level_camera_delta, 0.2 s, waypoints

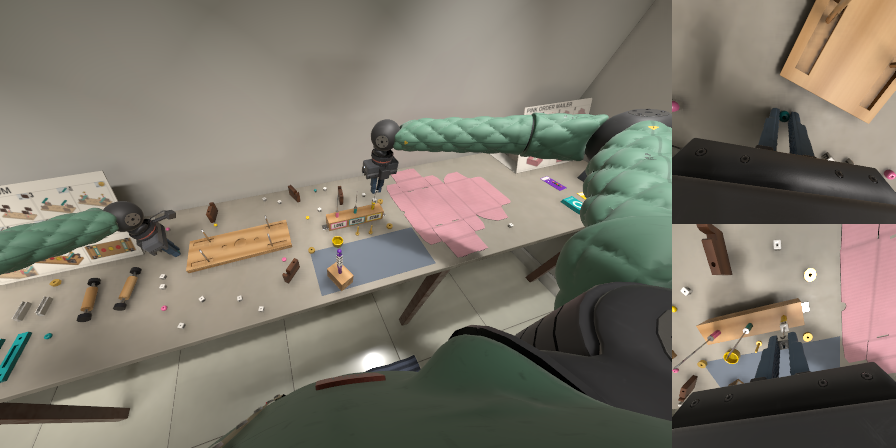R 150 543 638, 0 100 -1, 96 0 29, 13. L -579 680 454, 14 99 9, 54 0 -84, 15. Base. Head -17 49. Camera 695, 0 76 65, 100 0 0

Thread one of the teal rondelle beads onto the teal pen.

R500524501500500500495 L500500500500500500495 B500500500 E500500
